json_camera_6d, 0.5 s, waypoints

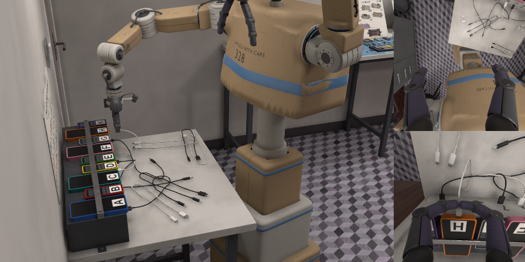R -306 -2 1754, -1 90 44, 28 43 -86, 0, tips 0 -9 131, 0 7 130. L 106 -259 1227, 2 90 44, -52 -37 77, 126, tips 0 75 146, 0 -74 147. Base. Camera 870, -2 -90 -44
{"right": {"position": [-0.306, -0.002, 1.754], "rotation": [0.961, -0.117, 0.251, 0.276, 0.425, -0.862], "gripper": 0.000, "thumb": [0.000, -0.009, 0.131], "index": [0.000, 0.007, 0.130]}, "left": {"position": [0.106, -0.259, 1.227], "rotation": [-0.852, 0.244, -0.464, -0.524, -0.369, 0.768], "gripper": 0.126, "thumb": [0.000, 0.075, 0.146], "index": [0.000, -0.074, 0.147]}, "base": [0.000, 0.000, 0.000]}

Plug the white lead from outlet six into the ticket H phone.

{"right": {"position": [-0.307, -0.002, 1.753], "rotation": [0.962, -0.124, 0.245, 0.275, 0.422, -0.864], "gripper": 0.001, "thumb": [0.000, 0.008, 0.118], "index": [0.000, -0.017, 0.112]}, "left": {"position": [0.103, -0.258, 1.227], "rotation": [-0.852, 0.246, -0.463, -0.524, -0.369, 0.768], "gripper": 0.126, "thumb": [0.000, 0.075, 0.146], "index": [0.000, -0.074, 0.147]}, "base": [0.000, 0.000, 0.000]}
